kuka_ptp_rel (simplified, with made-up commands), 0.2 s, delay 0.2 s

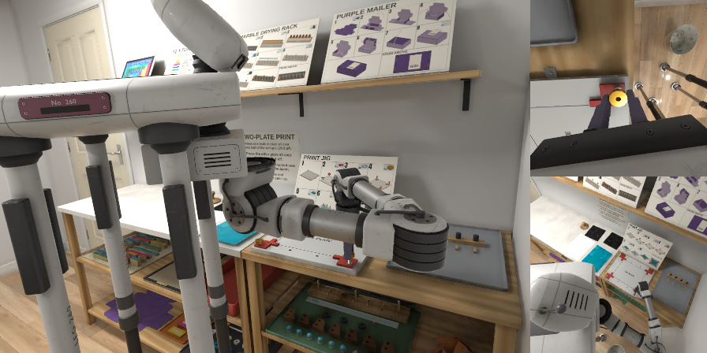R joints 43 87 -88 140 -91 94 -55, 519 143 862, 0 0 -100, -46 -89 0, 29. Torso joints 601. Base. Camera 238 -739 1326, 5 97 -23, 99 -7 -7

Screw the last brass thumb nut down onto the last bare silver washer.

PTP_REL {A1 -0.07, A2 0.25, A3 1.10, A4 -0.03, A5 1.02, A6 0.51, A7 0.04}
GRIP(0.5)
SET_torso({t1 -9.5})
